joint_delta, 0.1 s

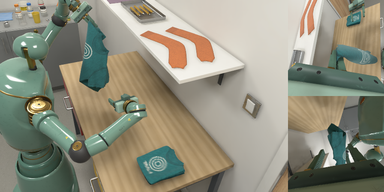R joints 95 71 -69 91 -53 101 -102, 469 -269 320, -13 94 -30, -99 -12 3, 75. L joints 141 28 -61 88 139 -112 6, 458 54 574, 55 -51 -66, -74 6 -67, 3. Torso joints 241. Base. Camera 163 -1237 1142, 33 71 -62, 92 -40 3

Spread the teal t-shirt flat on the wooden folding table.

R464470500480539493459500 L469497543475529501413497 B500500500
